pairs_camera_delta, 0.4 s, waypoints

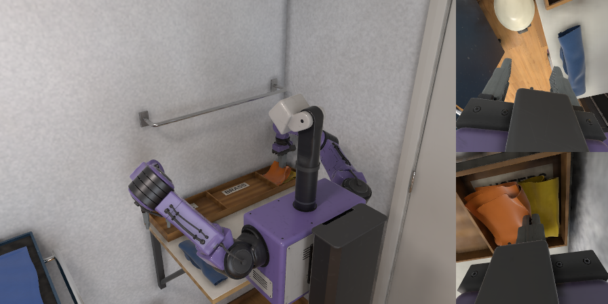R 269 63 1917, 6 88 47, 81 -31 49, 2. L -250 257 1390, 4 89 45, 100 -7 6, 64. Base. Camera 1001, -3 -89 -45

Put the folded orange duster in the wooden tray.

R: position x=+23 y=+6 z=+17 rotation rx=+2.6 ry=+3.1 rz=-2.0 grip=+3 | L: position x=+0 y=+0 z=+0 | base forward=+1 left=+0 turn_left=+0.0
